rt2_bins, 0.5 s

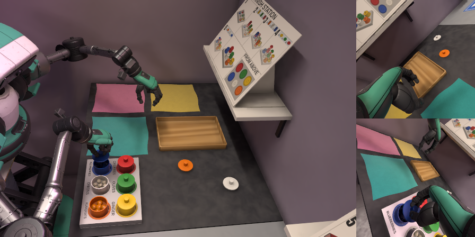R 398 -39 895, 0 0 -100, 82 58 0, 8, tips 15 34 124, 24 56 125, 7 59 125, -10 43 56, -22 42 51. L 579 192 955, 1 0 -100, -99 17 -1, 39, tips 15 -20 124, 24 -74 125, 6 -74 125, -10 -40 66, -22 -39 59. Base. Camera 520 -800 1694, 15 76 -64, 99 -12 10

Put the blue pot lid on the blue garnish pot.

0 128 128 109 128 128 128 255 128 128 128 128 128 128 128 128 128 128 128 128 128 128 128 128 128 128 128 128 128 151 128 128 128 128 128 128 128 128 128 128 128 128 128 128 128 128 128 128
